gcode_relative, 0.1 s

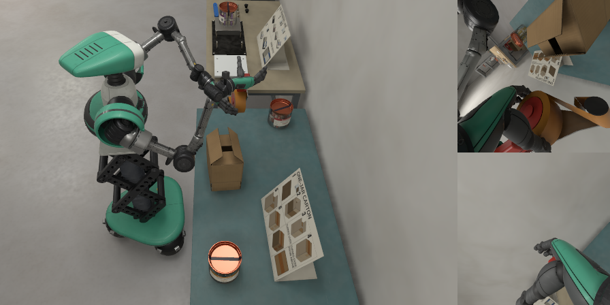R 589 -78 1413, 43 87 24, 89 -37 -27, 96, tips 15 -12 123, 21 106 124, 5 107 126, -13 107 122, -28 104 102. L 535 -73 1218, 97 -21 -9, 23 88 41, 96, tips 16 7 124, 21 -113 120, 4 -111 123, -13 -106 122, -28 -105 102. Base. Camera 265 -1183 2209, 14 62 -77, 98 -17 4

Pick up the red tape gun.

T1 G91 G1 X1.6 Y4.2 Z1.1
T2 G91 G1 X0.0 Y0.0 Z0.0 A0.0 B0.0 C0.0 S89.0
